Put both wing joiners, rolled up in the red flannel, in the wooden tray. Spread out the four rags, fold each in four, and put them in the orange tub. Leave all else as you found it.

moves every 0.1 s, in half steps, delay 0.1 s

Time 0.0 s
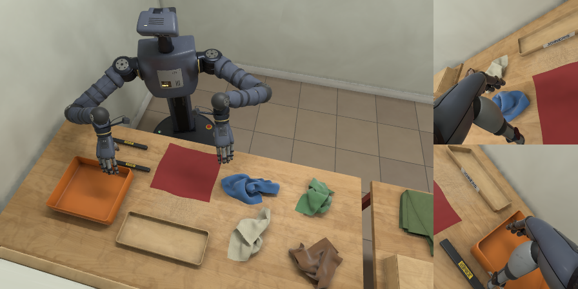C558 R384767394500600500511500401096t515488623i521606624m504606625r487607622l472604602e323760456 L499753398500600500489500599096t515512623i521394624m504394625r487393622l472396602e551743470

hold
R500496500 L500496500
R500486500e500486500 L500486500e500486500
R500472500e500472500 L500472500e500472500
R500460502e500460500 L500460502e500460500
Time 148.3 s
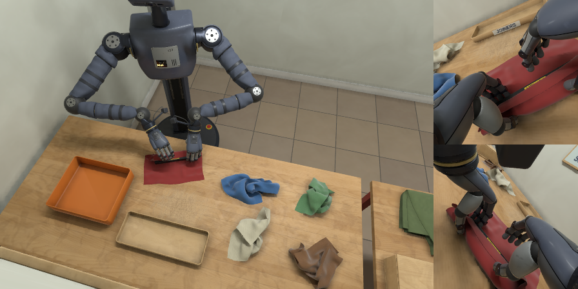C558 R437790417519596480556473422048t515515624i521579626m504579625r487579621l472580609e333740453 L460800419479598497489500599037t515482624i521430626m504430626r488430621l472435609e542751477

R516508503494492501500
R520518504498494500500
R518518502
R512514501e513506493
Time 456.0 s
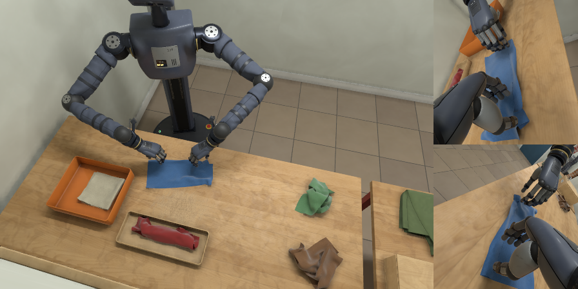C558 R421792412499600494600501497047t515515625i521578626m504576626r488578622l471580610e330739455 L477790409501600494596500526045t515483625i521424626m504423626r488425622l472424610e551730474

R500500500500500500500 L500500500
R500500500
hold
hold
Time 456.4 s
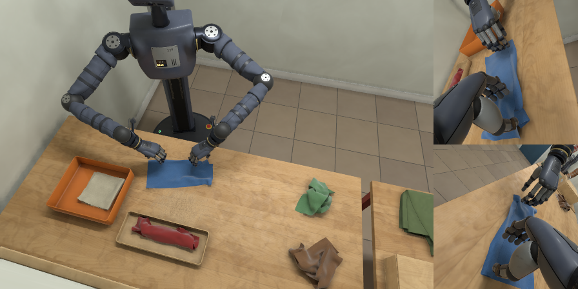C558 R420791412499600495600500496052t515513625i521580625m504580625r488581622l472583609e330739455 L477790409501600495596500526048t515484625i521421625m504422625r488421622l472419609e551729474

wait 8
R500502500500500498500 L504504502t500493500i500505500m500505500r500505500l500505500
R500506500500498498500 L510508503500500502500i500510500r500510500l500510500
R498510500500496498500 L516512503t500493500i500506500m500505500r500505500l500505500
R500510500500496498500 L520514502498500502500t500495500i500505500m500505500r500505500l500505500
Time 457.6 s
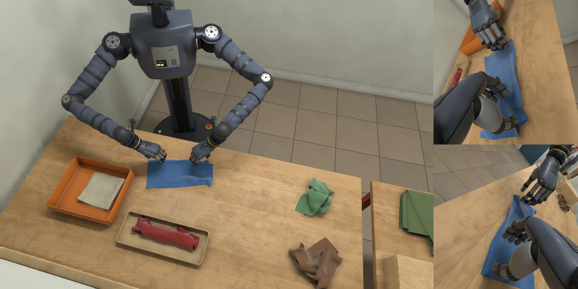C558 R420792412500600495600500497052t515513625i521580625m504580625r488581622l472583609e330739456 L478791409501600495596500526039t515480625i521426625m504426625r488426622l472424609e551730475

R498512498500496496500 L522514502498500502500t500500499i499500500m500502500
R498512498 L520514504498500504500t500495499i500503500
R498510500500498498500 L516510503t500499500i500502500m500502500r500501500
R500504500500498498500 L510508501t500495500m500502500
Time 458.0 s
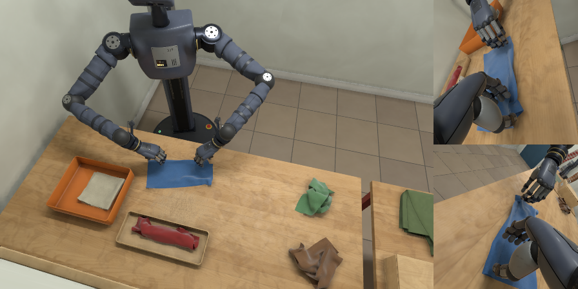C558 R420794412502600495600498500052t515513625i521580625m504580625r488581622l472583609e330741456 L482794410499600494596503526031t515476624i521430625m504429625r488431622l472429609e553732478

R500502500 Lt501491498i500504499m500503499
Lt500501500i500500501m500501500
L500500500i500499500
hold
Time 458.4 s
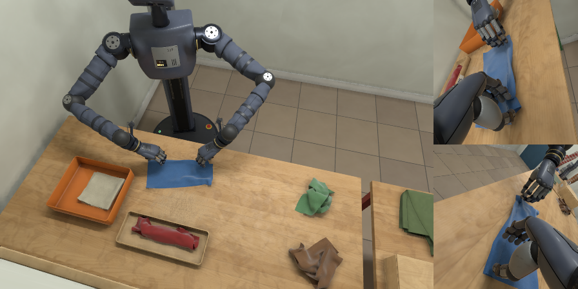C558 R420795412503600495600497500052t515513625i521580625m504580625r488581622l472583609e330741457 L483795410498600494596503526021t516469623i521434625m504432625r488431622l472429609e554732479

hold
hold
R500508500 L500510500
R500518500 L500518500
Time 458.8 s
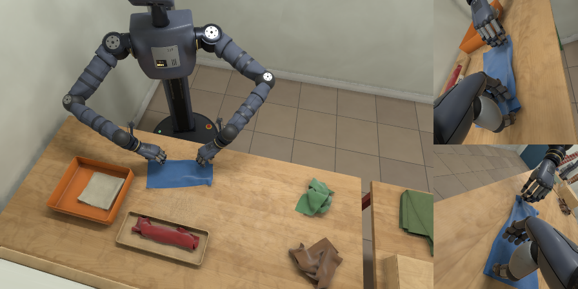C558 R420795412503600495600497500052t515513625i521580625m504580625r488581622l472583609e330741457 L483795410498600494596503526028t515474624i521432625m504432625r488431622l472429609e554732479

R500524500 L500522500e496504496
R500522502 L500522500
R500514502
L500504502
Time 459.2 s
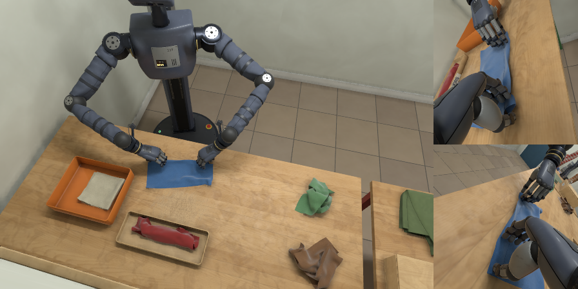C558 R420800412503600495600497500052t515513625i521580625m504580625r488581622l472583609e331743457 L484800410498600494596503526028t515474624i521432625m504432625r488431622l472429609e553733479

hold
hold
L500502500
R500502500 L500504500
R500504500
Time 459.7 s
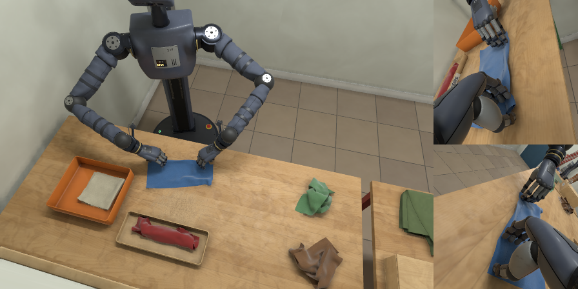C558 R420800412503600495600497500052t515513625i521580625m504580625r488581622l472583609e331743457 L484800410498600494596503526028t515474624i521432625m504432625r488431622l472429609e553734479

R500504500 L500502500
L500504500
hold
R500506500502500500500
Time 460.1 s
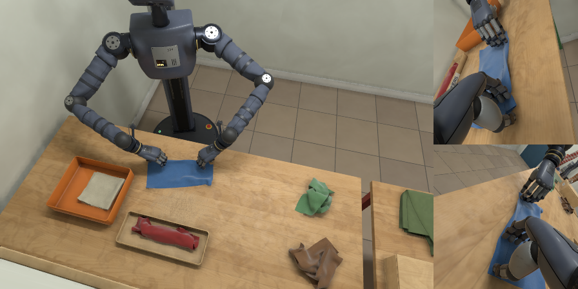C558 R420800412503600495600497500052t515513624i521580625m504580625r488581622l472583609e331744457 L484801410498600494596503526028t515474624i521432625m504432625r488431622l472429609e553734479

Rt500501500 L500504500
hold
hold
Lt500501500
Rt501501500
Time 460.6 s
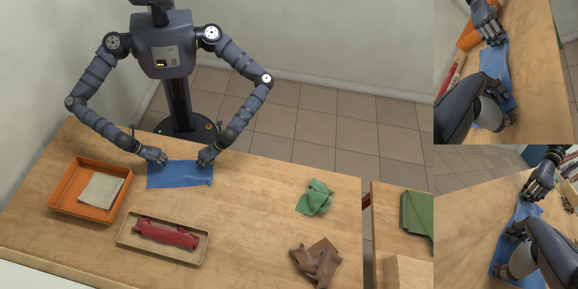C558 R420800412503600495600497500052t515513624i521580625m504580625r488581622l472583609e331744457 L484801410498600494596503526028t515474624i521432625m504432625r488431622l472429609e553734479

hold
Rt500505500i500495500m500495500r500495500l501495500 Lt500496500i500504500m500505500r500505500l500505500
hold
R502506500i500495500m500495500r500495500l500495500 Li500504500m500505500r500505500l500505500
R504506500t501505500i500495500m500495500r500495500l500495500 Lt500496500i500504500m500505500r500505500l501505500
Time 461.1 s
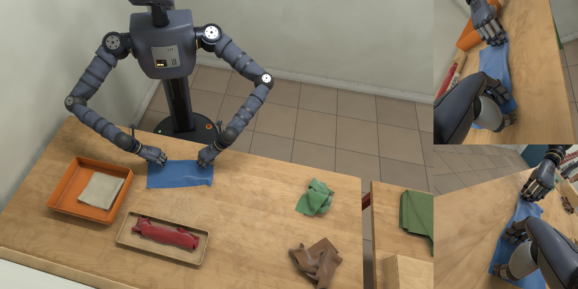C558 R420800412503600495600497500047t514514624i521576625m504577625r488577622l473579609e331744457 L484801410499600494596503526023t515473624i521435625m504435625r488435622l472433609e553734479

Ri500495500m500495500r500495500l500495500 Lt500496500i500504500m500505500r500505500l501505500
R504504500t501505500i500495500m500495500r500495500l500495500 Lt500495500i500504500m500505500r500505500l500505500
Rt500505500i500495500m500495500r500495500l500495500 Lt500495500i500504500m500505500r500505500l500505500
R504506500t500505500i500495500m500495500r500495500l500495500 L500506498t500494500i500504500m500505500r500505500l500505500
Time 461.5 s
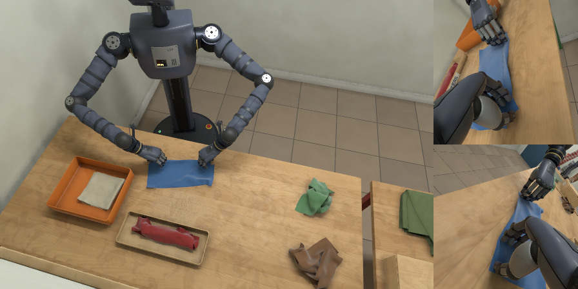C558 R421800412503600495600497500039t515517624i521570625m504571625r488572622l473573609e332744457 L484801410499600494596503526015t515470625i521439625m504441625r488441622l473439609e553734479

Rt500505500i500495500m500495500r500495500l500495500 Lt500494500i500504500m500505500r500505500l500505500
R504506500t501506500i500495500m500495500r500495500l500495500 Lt500493499i500505500m500505500r500505500l500505500
R504506500t501506500i500495500m500495500r500495500l500495500 L500506500t500492499i500505500m500505500r500505500l500505500
R504508500t501506500i500495500m500495500r500495500l500495500 Lt501493499i500505500m500505500r500505500l500506500
